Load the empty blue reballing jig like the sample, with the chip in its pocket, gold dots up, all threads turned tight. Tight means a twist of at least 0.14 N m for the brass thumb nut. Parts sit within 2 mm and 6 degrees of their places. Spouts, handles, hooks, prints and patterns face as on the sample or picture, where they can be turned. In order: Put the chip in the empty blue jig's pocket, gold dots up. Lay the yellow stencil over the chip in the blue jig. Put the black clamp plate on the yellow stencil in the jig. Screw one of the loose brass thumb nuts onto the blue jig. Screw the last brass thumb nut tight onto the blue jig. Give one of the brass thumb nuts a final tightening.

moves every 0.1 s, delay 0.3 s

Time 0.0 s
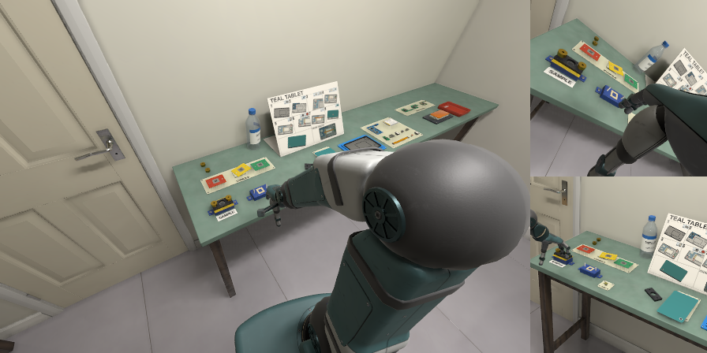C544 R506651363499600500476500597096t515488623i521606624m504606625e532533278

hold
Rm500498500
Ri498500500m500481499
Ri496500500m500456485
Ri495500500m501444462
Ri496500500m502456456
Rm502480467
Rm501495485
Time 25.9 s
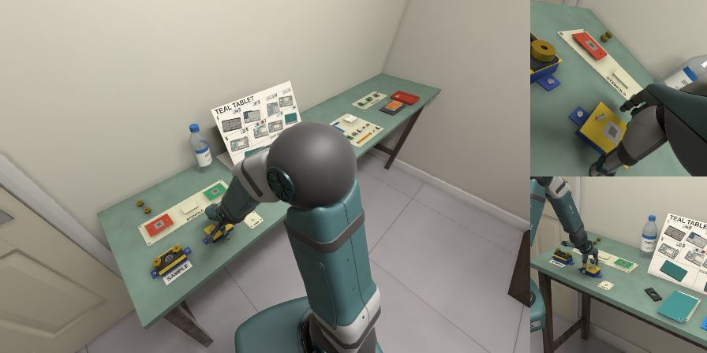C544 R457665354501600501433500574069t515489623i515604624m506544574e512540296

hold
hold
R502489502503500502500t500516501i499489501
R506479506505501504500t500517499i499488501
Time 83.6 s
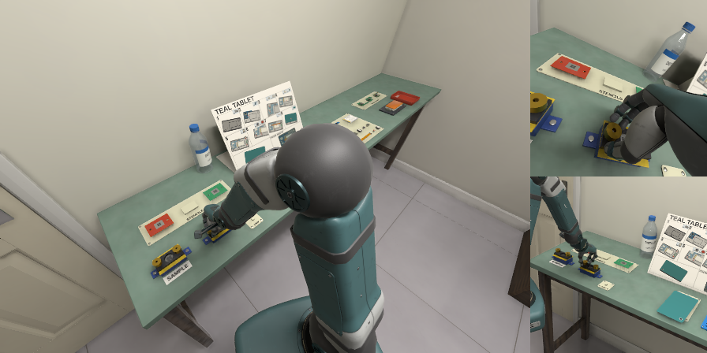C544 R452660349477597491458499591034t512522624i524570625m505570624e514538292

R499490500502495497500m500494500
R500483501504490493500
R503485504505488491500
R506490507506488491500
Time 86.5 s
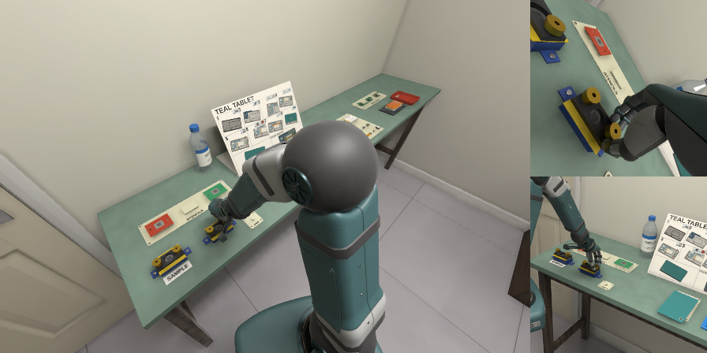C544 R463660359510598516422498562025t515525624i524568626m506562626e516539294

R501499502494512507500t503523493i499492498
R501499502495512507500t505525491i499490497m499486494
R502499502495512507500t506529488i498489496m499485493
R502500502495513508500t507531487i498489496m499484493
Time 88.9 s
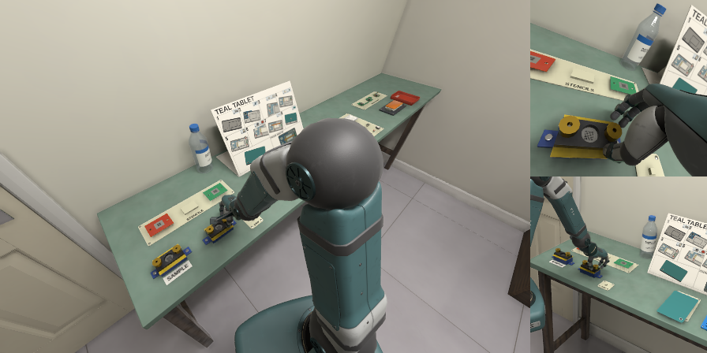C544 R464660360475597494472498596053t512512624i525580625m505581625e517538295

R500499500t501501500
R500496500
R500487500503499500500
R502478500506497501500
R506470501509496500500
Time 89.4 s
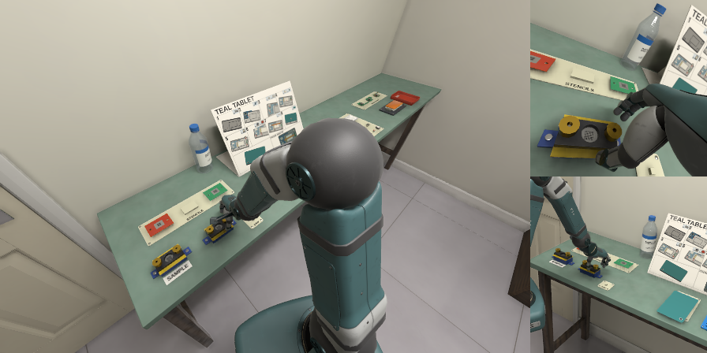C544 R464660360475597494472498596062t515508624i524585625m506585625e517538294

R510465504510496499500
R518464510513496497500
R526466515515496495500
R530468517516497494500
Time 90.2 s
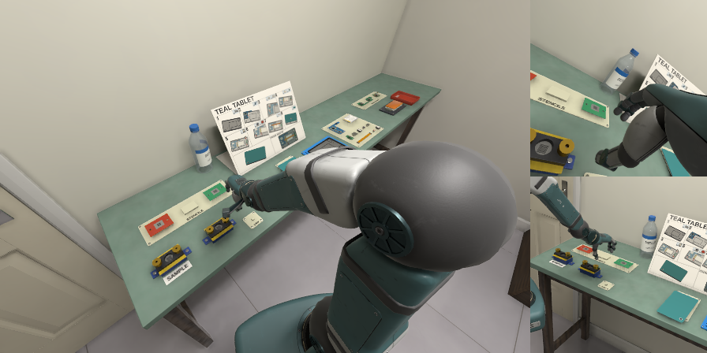C544 R476635367481595523461471588062t515508624i524585625m506585625e532533274

R505497503
hold
hold
hold
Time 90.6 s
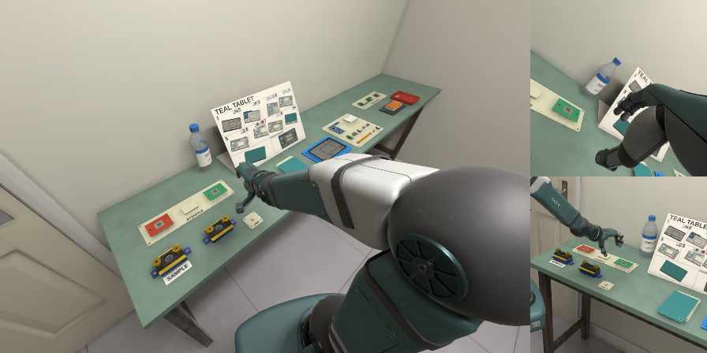C544 R483628372486593535459462583062t515508624i524585625m506585625e534533270

hold
hold
hold
hold
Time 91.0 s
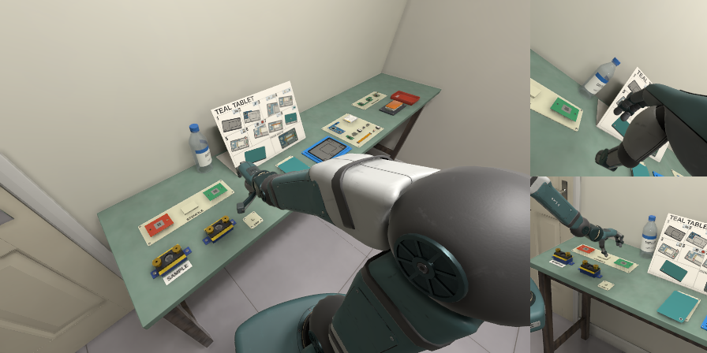C544 R484628372486593535459462583062t515508624i524585625m506585625e534533270

hold
hold
hold
hold
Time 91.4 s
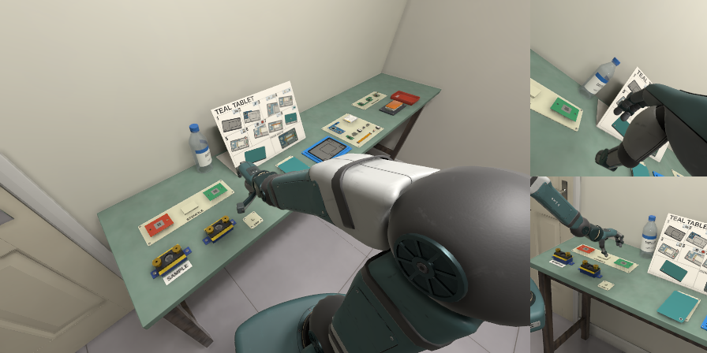C544 R484628372486593535459462583062t515508624i524585625m506585625e534533270

done
